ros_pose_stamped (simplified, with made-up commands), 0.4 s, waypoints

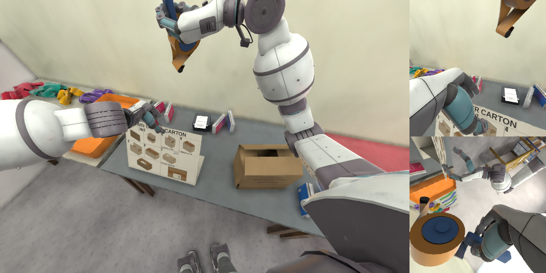R 649 -57 679, 88 45 15, -39 86 -33, 16, tips 22 38 154, 30 75 154, 6 75 154. L 578 71 332, 14 -41 -90, -98 -16 -8, 69, tips 21 -13 153, 30 -103 154, 6 -103 154. Base. Head -14 52. Camera 119 -19 769, 60 -15 -78, -25 -97 0
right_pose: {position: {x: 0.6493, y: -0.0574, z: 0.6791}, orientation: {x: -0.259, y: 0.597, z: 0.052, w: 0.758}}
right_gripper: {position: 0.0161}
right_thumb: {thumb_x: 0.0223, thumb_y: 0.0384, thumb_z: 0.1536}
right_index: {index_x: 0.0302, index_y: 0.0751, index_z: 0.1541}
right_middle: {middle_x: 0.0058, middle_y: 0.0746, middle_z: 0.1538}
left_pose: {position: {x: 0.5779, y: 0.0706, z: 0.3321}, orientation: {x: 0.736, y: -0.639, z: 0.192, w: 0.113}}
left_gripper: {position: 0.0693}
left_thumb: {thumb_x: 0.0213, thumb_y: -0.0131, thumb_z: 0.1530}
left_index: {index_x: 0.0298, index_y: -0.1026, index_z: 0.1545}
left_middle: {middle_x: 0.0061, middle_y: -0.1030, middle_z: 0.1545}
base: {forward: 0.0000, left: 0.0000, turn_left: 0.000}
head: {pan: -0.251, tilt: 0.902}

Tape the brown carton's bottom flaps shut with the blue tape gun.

right_pose: {position: {x: 0.6406, y: -0.1025, z: 0.6435}, orientation: {x: -0.331, y: 0.671, z: 0.078, w: 0.659}}
right_gripper: {position: 0.0007}
right_thumb: {thumb_x: 0.0131, thumb_y: 0.0668, thumb_z: 0.1425}
right_index: {index_x: 0.0295, index_y: 0.0590, index_z: 0.1482}
right_middle: {middle_x: 0.0060, middle_y: 0.0624, middle_z: 0.1488}
left_pose: {position: {x: 0.5779, y: 0.0709, z: 0.3321}, orientation: {x: 0.736, y: -0.640, z: 0.192, w: 0.113}}
left_gripper: {position: 0.0694}
left_thumb: {thumb_x: 0.0209, thumb_y: -0.0126, thumb_z: 0.1530}
left_index: {index_x: 0.0297, index_y: -0.1028, index_z: 0.1545}
left_middle: {middle_x: 0.0061, middle_y: -0.1029, middle_z: 0.1545}
base: {forward: 0.0002, left: 0.0000, turn_left: 0.000}
head: {pan: -0.253, tilt: 0.902}
